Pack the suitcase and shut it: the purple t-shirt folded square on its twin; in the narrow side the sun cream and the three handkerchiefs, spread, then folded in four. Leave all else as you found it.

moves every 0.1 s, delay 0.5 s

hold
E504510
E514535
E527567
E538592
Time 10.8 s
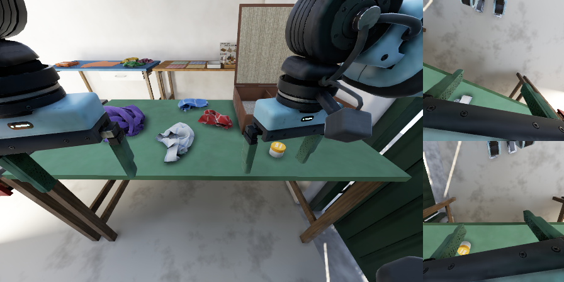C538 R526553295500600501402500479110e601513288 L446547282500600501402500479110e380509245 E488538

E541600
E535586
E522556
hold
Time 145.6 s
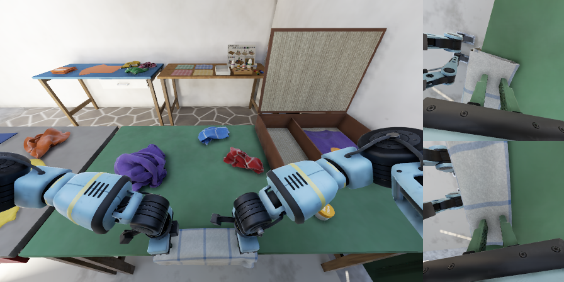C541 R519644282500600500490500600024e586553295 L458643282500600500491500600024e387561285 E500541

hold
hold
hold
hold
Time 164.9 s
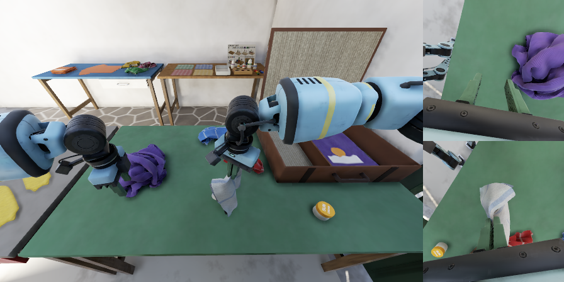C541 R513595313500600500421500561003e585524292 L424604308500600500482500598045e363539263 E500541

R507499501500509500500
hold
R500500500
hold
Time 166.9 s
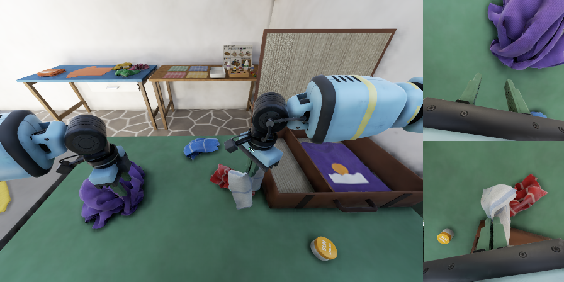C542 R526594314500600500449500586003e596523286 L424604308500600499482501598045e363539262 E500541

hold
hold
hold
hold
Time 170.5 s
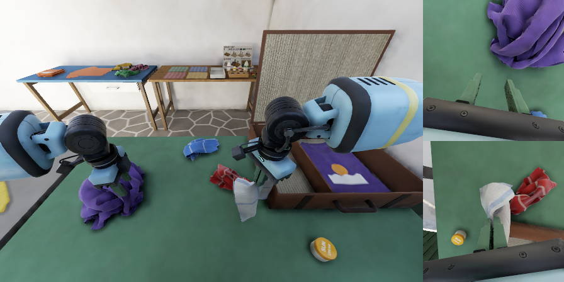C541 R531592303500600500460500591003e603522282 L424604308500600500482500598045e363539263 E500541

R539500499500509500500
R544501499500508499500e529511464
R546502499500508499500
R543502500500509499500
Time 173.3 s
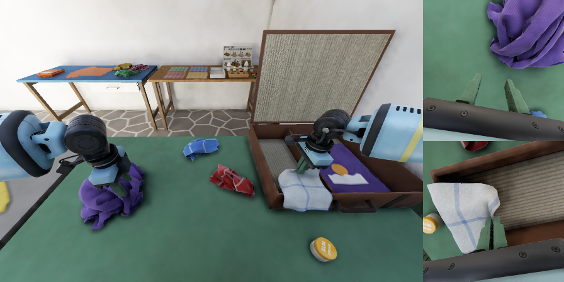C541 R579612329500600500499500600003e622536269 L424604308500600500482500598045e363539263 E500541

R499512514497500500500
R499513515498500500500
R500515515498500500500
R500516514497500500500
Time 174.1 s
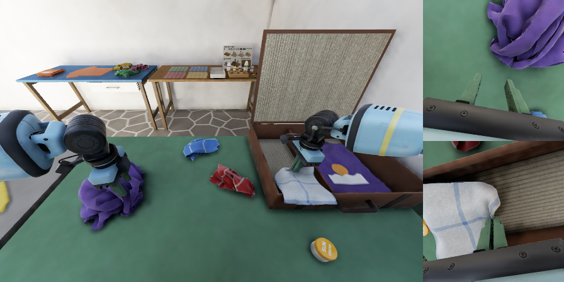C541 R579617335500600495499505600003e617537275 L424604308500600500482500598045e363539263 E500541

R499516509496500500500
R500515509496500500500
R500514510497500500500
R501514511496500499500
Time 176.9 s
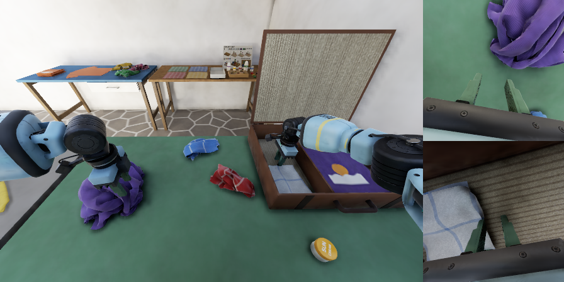C541 R579637362500600499499501600029e593554291 L424604308500600500482500598045e363539263 E500541

R504466471500500500504
R504467469
R504470469499500500504
R504476473
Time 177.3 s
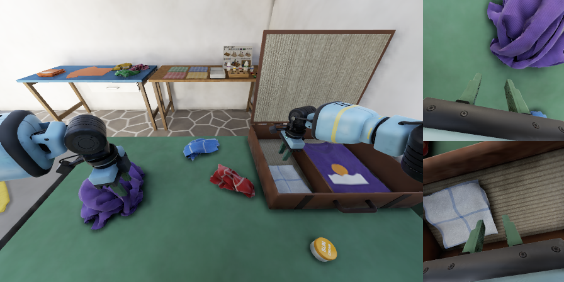C541 R579622359500600500499500600034e600544288 L424604308500600500482500598045e363539263 E500541

R503483478
R501491488
R500497496
hold
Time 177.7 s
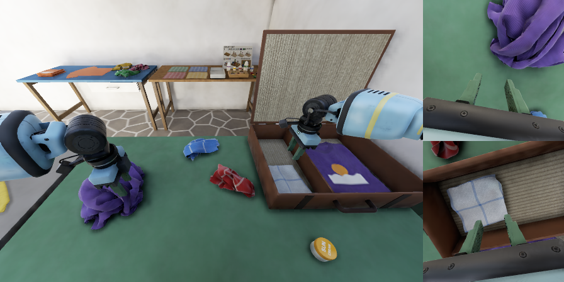C541 R581607347500600501499499600041e612534279 L424604308500600500482500598045e363539263 E500541

hold
R500500494500494500504e503498496
R501500486500488500509e507497491
R502500481500486500500
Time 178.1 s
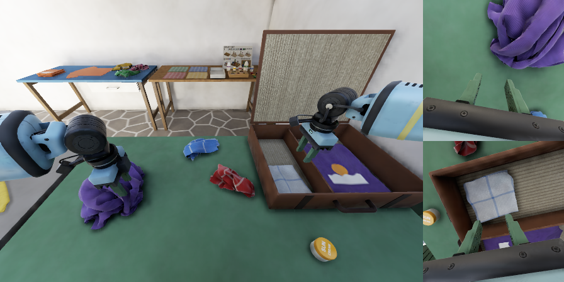C541 R582599338500600500499500600045e619531272 L424604308500600500482500598045e363539263 E500541

R501500479500485500504
R501501477500485500500
R501500476500486500504
R502500473500486500500
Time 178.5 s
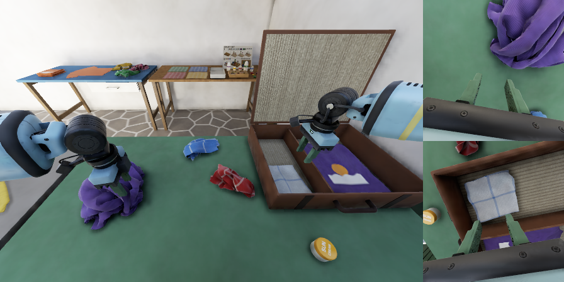C541 R582599337500600500498500600046e619530271 L424604308500600500482500598045e363539263 E500541

R502500472500486500505
R502501472500486500500
R502501473500486500504
R501501474499486500500e511503481
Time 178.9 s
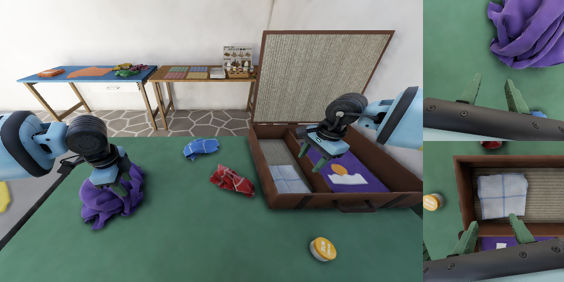C541 R582600328500600500473500596058e624531265 L424605309500600500482500598045e363539263 E500541

R501501474499486500505e509502483
R501501476500486500500
R501501478500486500504
R501501481500486500500
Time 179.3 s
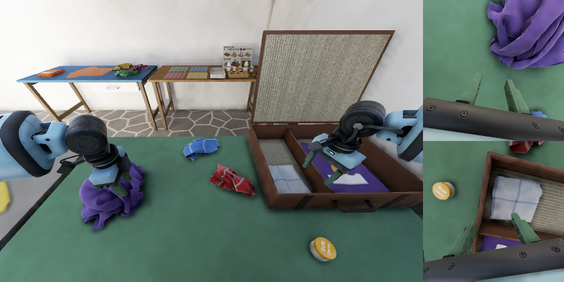C541 R583600316500600501454500589067e630533256 L424605309500600500482500598045e363539263 E500541

R501502484500486500500
R500503487501485500500
R500506488502485499500
R500510490502485499500
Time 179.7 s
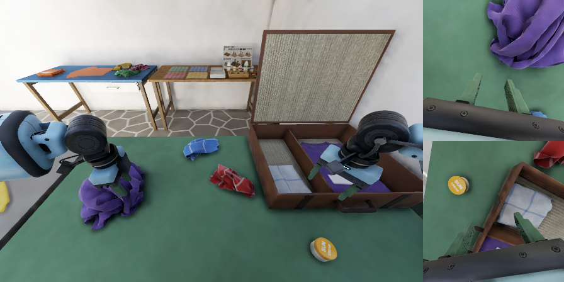C541 R584600304500600500436500576076e635535247 L424604308500600500482500598045e363539263 E500541

R500514491502485499500
R500518491503485499500
R500520492503485499500
R500521492503485499500
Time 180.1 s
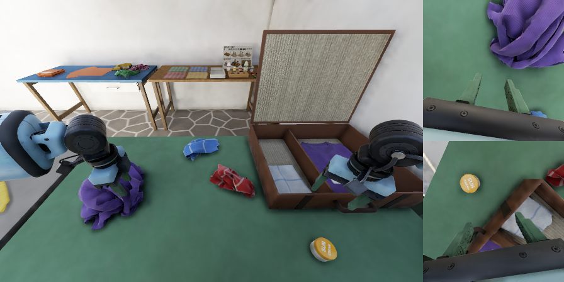C541 R584601298500600501422500563080e637538241 L424604308500600500482500598045e363539263 E500541

R500522493503485499500
R501523493503485499500
R501523492503485499500
R500522491503485499500
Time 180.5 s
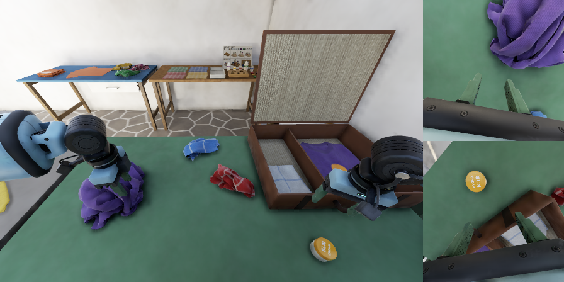C541 R584607293501600505408499540080e639541237 L424604308500600500482500598045e363539263 E500541

R500520491504486499500
R500519491505492500500
R500518491506497500500
R500517489507500500500
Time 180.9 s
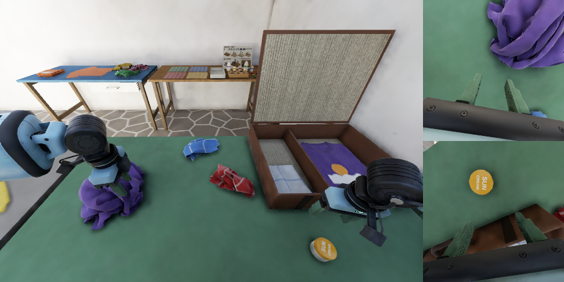C541 R584616290501600510402499518080e639545234 L424604308500600500482500598045e363539263 E500541

R500516489507501500500
R501517489507500500500
R501517490507500500500
R500516489506500500500
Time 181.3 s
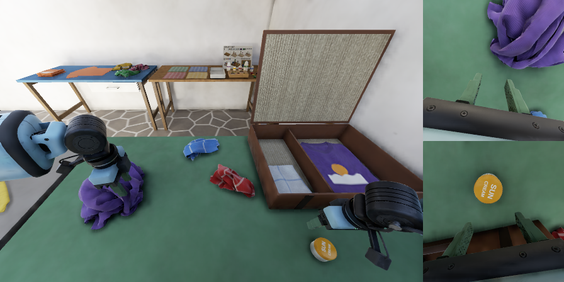C541 R584626286500599516400500499080e640548230 L424604308500600500482500598045e363539263 E500541

R500516489506500500500
R500515490506500500500
R500512492505500501500
R500507495
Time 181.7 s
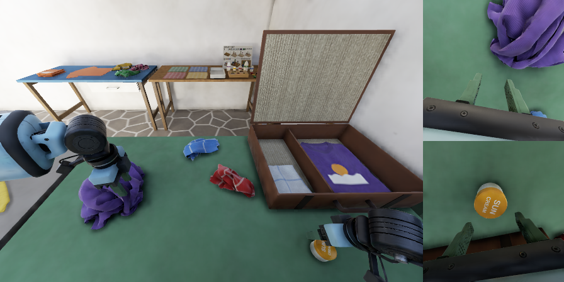C541 R584633281500597526400500499080e641550224 L424604308500600500482500598045e363539263 E500541

R500502498501500500500
R500500500
hold
R500500500500500500466
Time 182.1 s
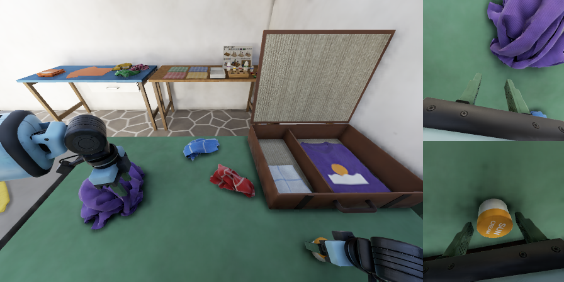C541 R584640276500594535400500499080e641552221 L424604308500600500482500598045e363539263 E500541

hold
hold
hold
hold
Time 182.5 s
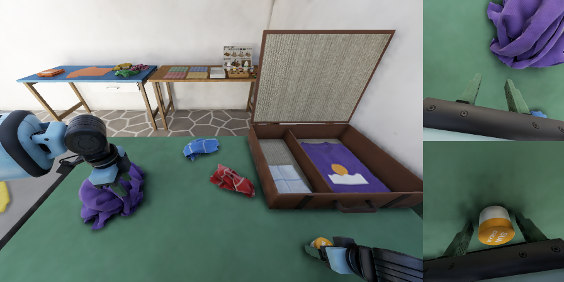C541 R584642275499593537400500499080e641552220 L424604308500600500482500598045e363539263 E500541

hold
hold
hold
R500488513
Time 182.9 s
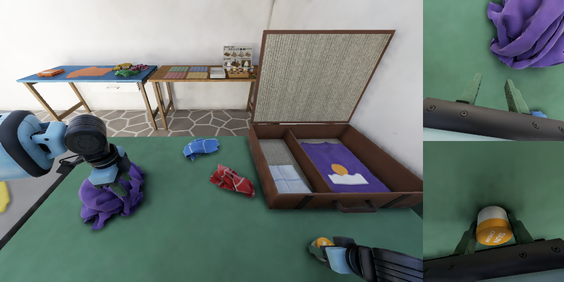C541 R584642275499593537400500499055e641552220 L424604308500600500482500598045e363539263 E500541

R500475525
R500468528
R500467525
R499465522
R498465521
R498465522
R499464522
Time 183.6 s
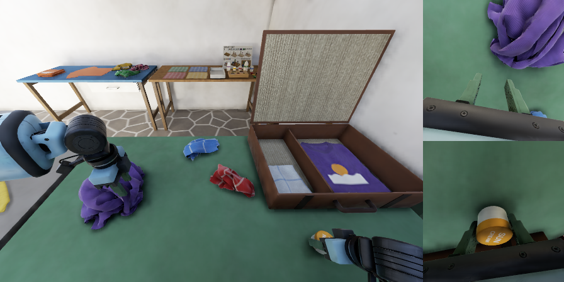C541 R584638279499593537400500499055e641551220 L424604308500600500482500598045e363539263 E500541

R499468523
R498473525
R498481530
R498489536
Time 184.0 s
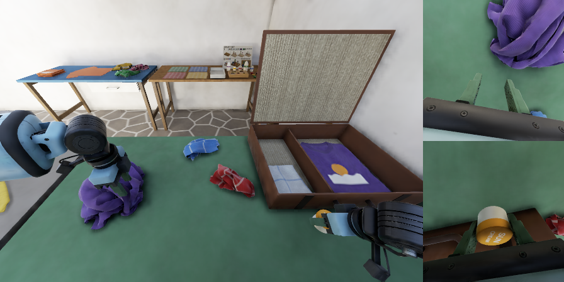C541 R584622290499593537400500499055e641550223 L424604308500600500482500598045e363539263 E500541

R497493542
R497494546
R497495547
R497497546
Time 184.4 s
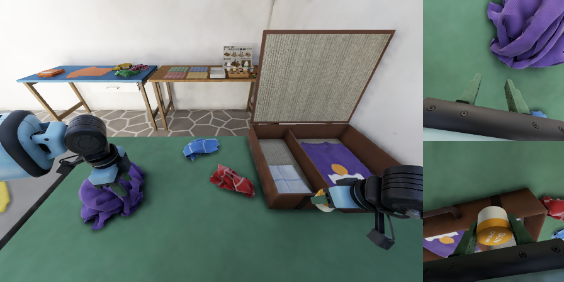C541 R583608301499593537400500499055e640546229 L424604308500600500482500598045e363539263 E500541

R497500545
R498502545
R498504546
R498507547
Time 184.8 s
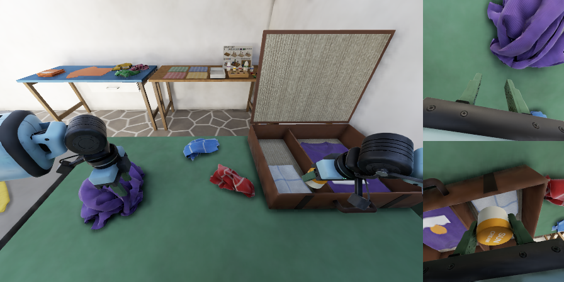C541 R582604318499593537400500499055e636543244 L424604308500600500482500598045e363539263 E500541

R499509548
R499511546
R499513542
R499514537
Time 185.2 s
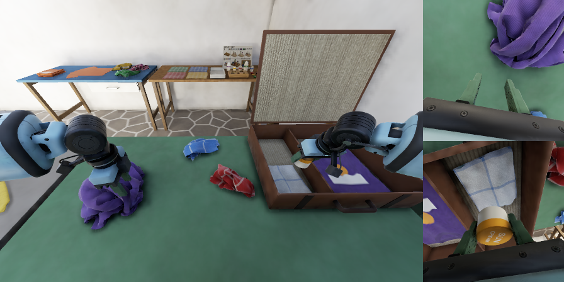C541 R581603339500593537400500499055e629541259 L424604308500600500482500598045e363539263 E500541

R500514530
R500516524
R500521518
R500526514e484512511
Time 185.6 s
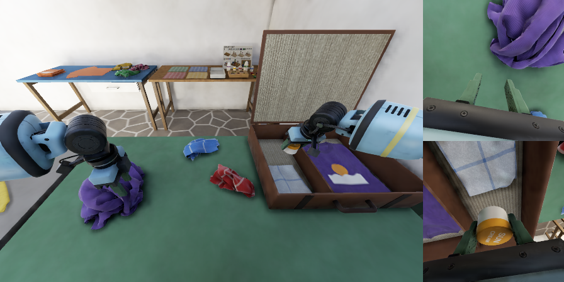C541 R580607357500593537400500499055e619543273 L424604308500600500482500598045e363539263 E500541

R501531511e485514509
R501535510
R500533507
R500527504
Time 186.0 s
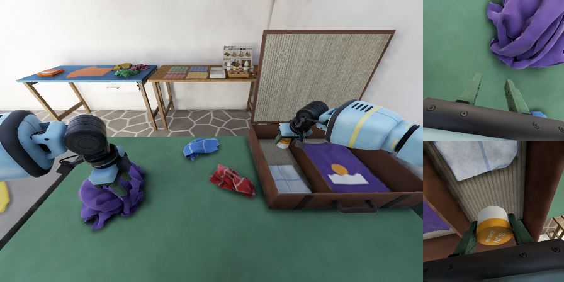C541 R580614373500593537400500499055e608548283 L424604308500600500482500598045e363539263 E500541

R500519502
R500514500
R500510500
R501509499
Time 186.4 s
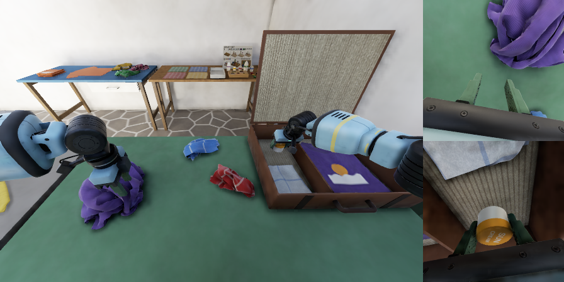C541 R580627379500593537400500499055e601555287 L424604308500600500482500598045e363539263 E500541

R500507500
R500504500
hold
hold
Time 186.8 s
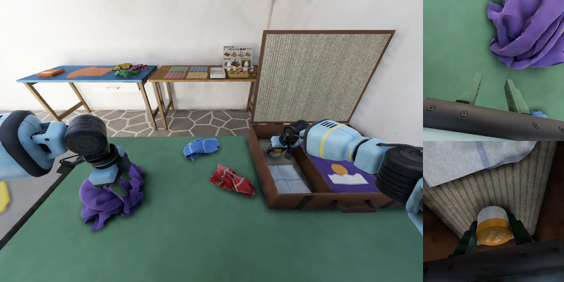C541 R579637380500593537400500499055e597560289 L424604308500600500482500598045e363539263 E500541

R500501500
hold
R500502500
R500503500
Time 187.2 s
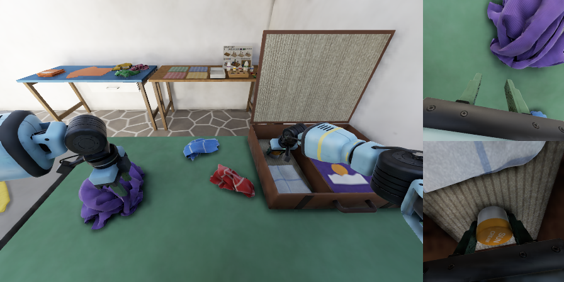C541 R580640380500593537400500498055e596562289 L424604308500600500482500598045e363539263 E500541

hold
hold
R500503500500500500523
hold
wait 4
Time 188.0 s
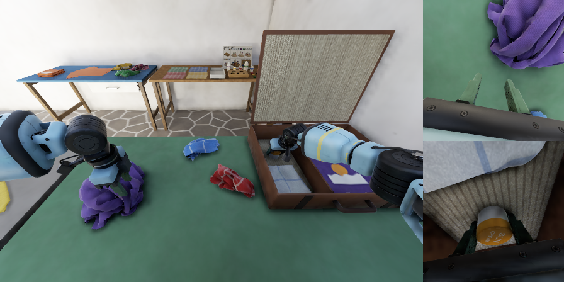C541 R580640380500593537400500499055e596562289 L424604308500600500482500598045e363539263 E500541

hold
R500487496
R499473491
R500462487
R499460484499501501494
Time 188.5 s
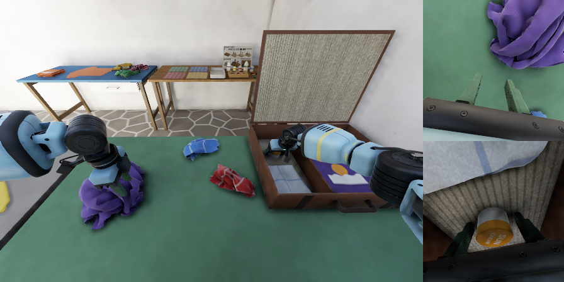C541 R580640380500593537400500499078e596563289 L424604308500600500482500598045e363539263 E500541

R497457483496503501500
R494456482493505502490
R492455480492507503500e507473496
R490458479492507502494
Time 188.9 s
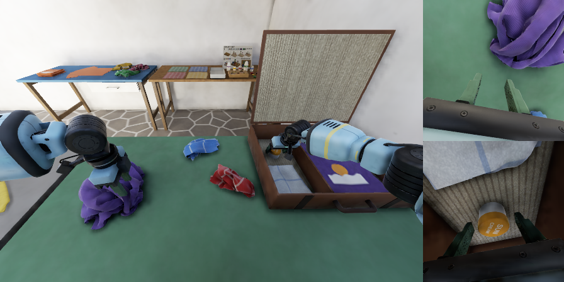C541 R579633377500593538400500499078e600559287 L424604308500600500482500598045e363539263 E500541

R488466478492507502500
R486477477492507502500 L501500501500499500500
R484489477493505501500 L505500504500495500500
R480497476494502501497 L511499508500491500503
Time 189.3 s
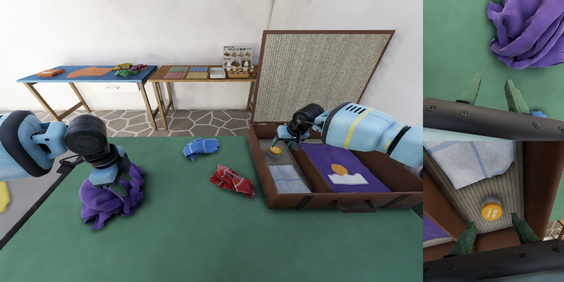C541 R578614369500595532400498505066e608548283 L424604308500600500482500598045e363539263 E500541

R474501474494500500500 L520499515500489500500
R470502473495499500500 L529499522500489500500
R466503473495500500500 L535498527500489500500
R464504473495500500497 L539498530500488500500e537495534
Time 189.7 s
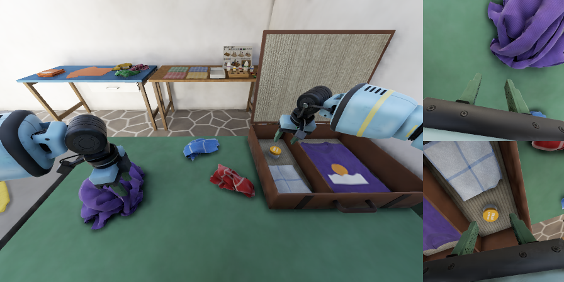C541 R573601361500597523401497514060e610539281 L424604308500600500481500598045e363539263 E500541

R462504473495500500500 L543498533500488500500e542495534
R463504474495500500500 L544498534501489500500e544498531
R465504476495500500500 L542498532501489499500e544500527
R468503479495500500496 L539497530501488499503
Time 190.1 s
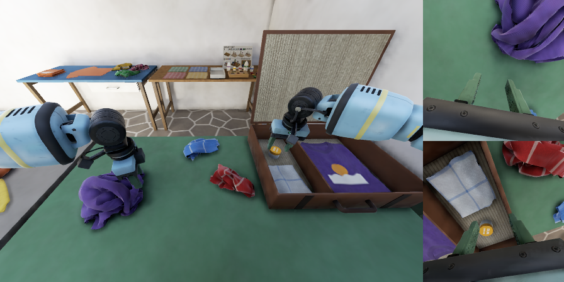C541 R562601350500599515401498516057e610538281 L432604315500600500467500594048e370538272 E500541

R473504482495500501500 L533499525500488500500
R479503487496499501500 L526499520500490500500
R488502493497500500500 L514499511501494500500
hold
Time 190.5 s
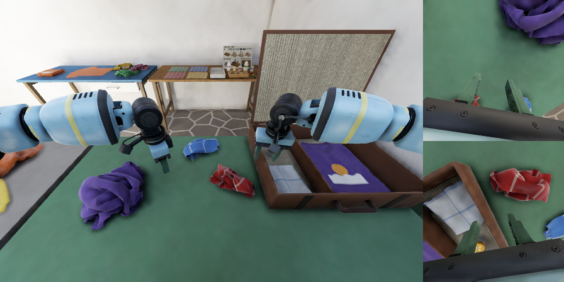C541 R544603337500600507401499517054e605538285 L452603331500600500449500586048e388537286 E500541

L500500500
L500500500
hold
hold
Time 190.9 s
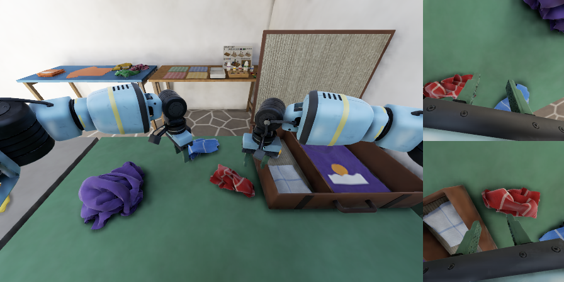C541 R533604330500600500401500516050e599538289 L465602341500600499436500576051e405538294 E500541

hold
R491504507503494500500e492498504 L495500496500502500500
R482509516505488501500 L490500491500504500500
R475513521506486501500 L487500488500504500500
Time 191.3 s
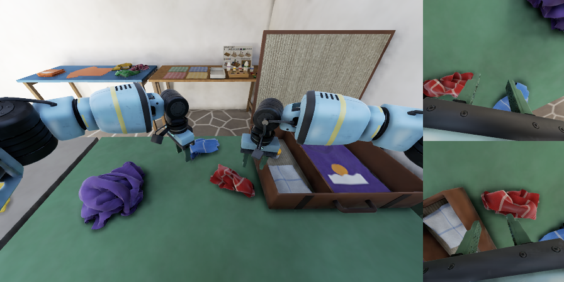C541 R533604330500600500401500517050e598538289 L466602341500600500435500576051e406538295 E500541

R473516524506486500500 L486500486499504500500
R471519525506486500500 L485499485499505500500
R471521526506487501500 L485499485500505500500
R472522525507487501500 L486500487500504500500
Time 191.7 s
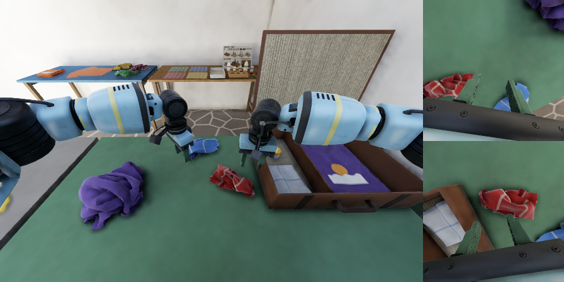C541 R530606332500600503401499511050e596538290 L464602340500600500437500577051e405538295 E500541

R475521523507486501500 L488500488500504500500e486496492
R480521519506486501500 L491500491500505500500
R485521516506488501500 L495500494500505500500
R490522512504493500500 L498501497
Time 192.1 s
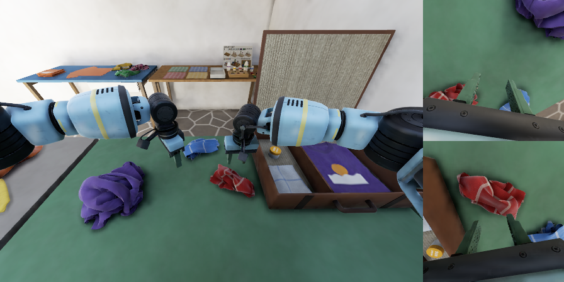C541 R519613342498599510401499489050e585542295 L458602334500600500442500582051e397538291 E500541

R493522508
R495524507
R496525506
R496524505
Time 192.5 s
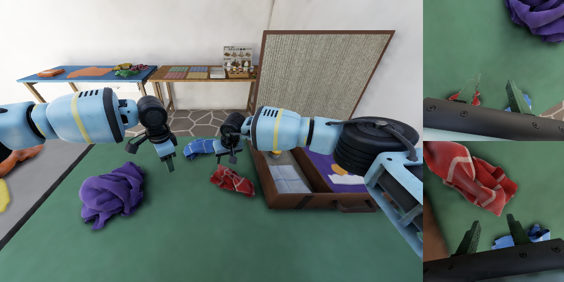C541 R509622352494598518405500469050e574549298 L454602329500600500448500585051e391537288 E500541

R497522504
R498518503
R499514502
R499507501
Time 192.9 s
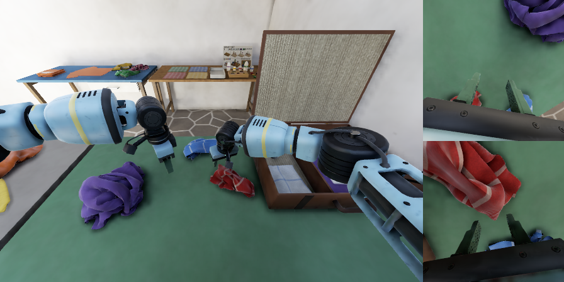C541 R506631355493598520406501465050e568556299 L453602329500600500449500586051e390537288 E500541

hold
hold
R502501497500500500490
R503501494500500500480
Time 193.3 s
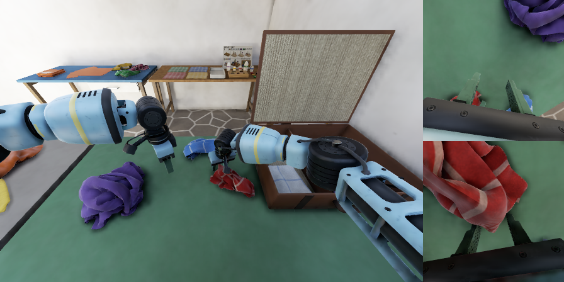C541 R504642357493598520406501465050e563562298 L453602329500600500449500586051e390537288 E500541

R502501495
hold
hold
R500500500500500500490
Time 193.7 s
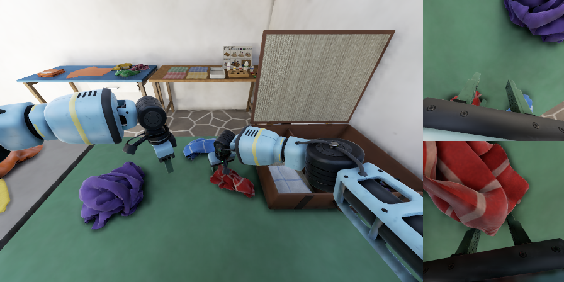C541 R504643357493598520406501465050e562563298 L453602329500600500449500586051e390537288 E500541

hold
hold
hold
R500500500500500500490
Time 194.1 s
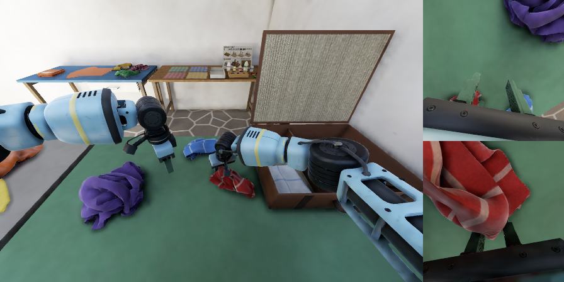C541 R505643356493598521406501465030e564563298 L453602329500600500449500586051e390537288 E500541

hold
hold
hold
R500500500500500500495
R500500500500500500495
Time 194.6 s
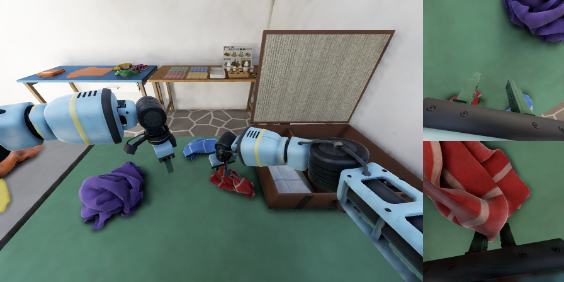C541 R505643356493598521406501465020e564563298 L453602329500600500449500586051e390537288 E500541

hold
hold
hold
hold
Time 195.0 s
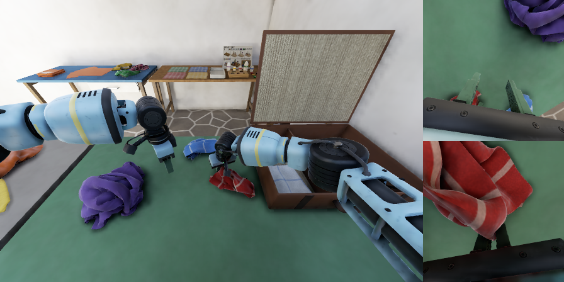C541 R505643356493598521406501465010e564563298 L453602329500600500449500586051e390537288 E500541

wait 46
R500499500
hold
R500499500
R500499500
hold
hold
hold
R502491499
